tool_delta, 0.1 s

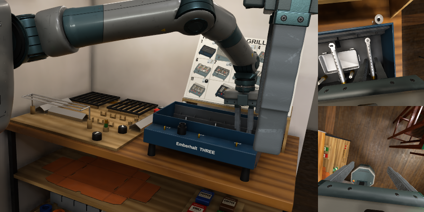R 133 107 350, 0 100 0, -30 0 -96, 128. L 322 383 1027, 11 99 -5, 90 -12 -42, 26. Base. Camera 468, 2 27 96, 100 -8 0

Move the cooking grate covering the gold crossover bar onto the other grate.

R500500500500500500500 L501500462501500500500 B500500500
